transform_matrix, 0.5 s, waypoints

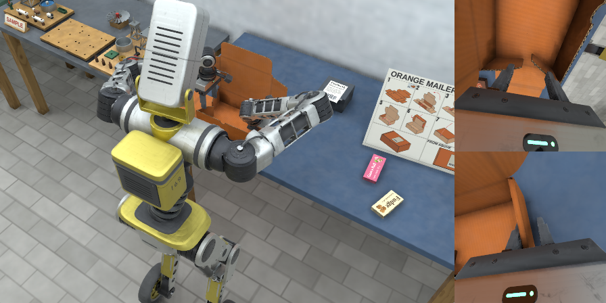R 478 -83 47, 54 -3 -84, -7 -100 -1, 29. L 471 157 83, -1 0 -100, -100 5 1, 64. Base. Camera -628 -593 1285, 56 34 -75, 51 -86 -1
right matrix: 0.842 -0.065 0.535 0.478 -0.059 -0.998 -0.029 -0.083 0.536 -0.007 -0.844 0.047; gripper: 0.029
left matrix: -0.049 -0.999 -0.006 0.471 -0.999 0.049 0.002 0.157 -0.001 0.006 -1.000 0.083; gripper: 0.064
base: 0.000 0.000 0.000

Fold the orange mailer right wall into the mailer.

right matrix: 0.845 -0.065 0.530 0.479 -0.053 -0.998 -0.038 -0.091 0.532 0.004 -0.847 0.036; gripper: 0.014
left matrix: -0.047 -0.999 -0.001 0.472 -0.999 0.047 0.001 0.156 -0.001 0.001 -1.000 0.073
